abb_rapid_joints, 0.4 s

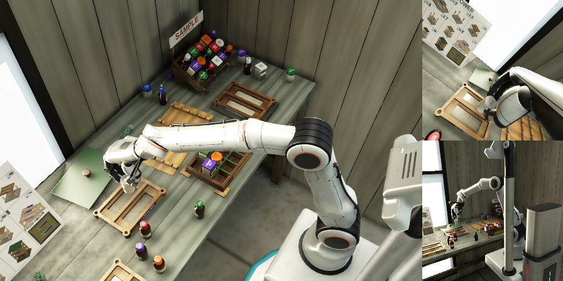R joints -18 17 95 -26 37 16, 703 196 163, 1 0 -100, 100 7 0, 31, tips 22 39 176, 34 93 177, 9 91 178, -14 61 79, -31 60 72. Torso joints 447. Base. Camera 60 653 1288, 35 -52 -78, -83 -55 -1
MoveAbsJ [-18.0,17.0,95.5,-25.9,37.3,15.7], vmax, fine, tool0;
g_MoveTo 31.5;
Set_thumb [21.5,39.4,176.2];
Set_index [33.7,93.0,177.5];
Set_middle [8.9,91.3,177.8];
Set_ring [-14.0,61.4,79.4];
Set_little [-31.0,59.6,71.8];
Set_torso [447.4];
Set_base [0.0,0.0,0.0];

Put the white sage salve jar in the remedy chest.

MoveAbsJ [-8.3,8.5,106.2,-15.7,33.3,1.8], vmax, fine, tool0;
g_MoveTo 16.5;
Set_thumb [22.6,54.9,172.1];
Set_index [32.7,86.2,175.8];
Set_middle [8.7,83.4,175.0];
Set_ring [-14.2,61.7,79.1];
Set_little [-30.4,59.6,71.8];
Set_base [0.0,-0.1,0.0];
